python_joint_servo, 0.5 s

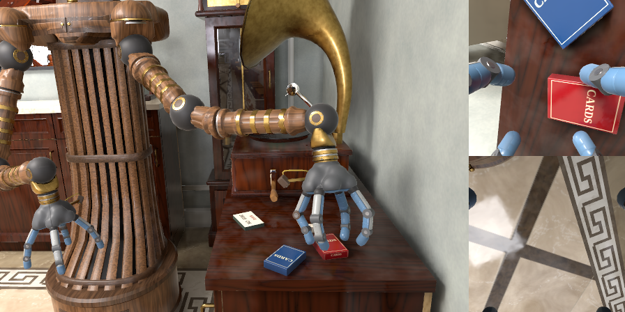R joints 34 22 -86 105 24 -98 35, 485 74 600, 4 11 -99, 91 40 8, 195, tips 0 -110 179, 109 0 179, 0 109 179, -109 0 179. L joints 34 61 47 45 -24 -82 -8, 698 883 770, 34 8 -94, -48 -84 -25, 103, tips 0 62 179, 60 0 179, 0 -61 179, -60 0 179. Torso joints 248. Camera 1488 723 1197, -96 -8 -27, -7 100 -4
right.servo_j([0.586, 0.379, -1.502, 1.832, 0.415, -1.717, 0.604])
right.gripper.move(0.195)
right.move_thumb(0.000, -0.110, 0.179)
right.move_index(0.109, 0.000, 0.179)
right.move_middle(0.000, 0.109, 0.179)
right.move_ring(-0.109, 0.000, 0.179)
left.servo_j([0.590, 1.072, 0.827, 0.789, -0.417, -1.431, -0.133])
left.gripper.move(0.103)
left.move_thumb(0.000, 0.062, 0.179)
left.move_index(0.060, 0.000, 0.179)
left.move_middle(0.000, -0.061, 0.179)
left.move_ring(-0.060, 0.000, 0.179)
torso.move(0.248)

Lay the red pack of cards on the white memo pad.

right.servo_j([0.585, 0.380, -1.502, 1.831, 0.416, -1.717, 0.604])
left.servo_j([0.597, 1.061, 0.829, 0.768, -0.409, -1.400, -0.135])
left.gripper.move(0.079)
left.move_thumb(0.000, 0.048, 0.179)
left.move_index(0.048, 0.000, 0.179)
left.move_middle(0.000, -0.048, 0.179)
left.move_ring(-0.048, 0.000, 0.179)
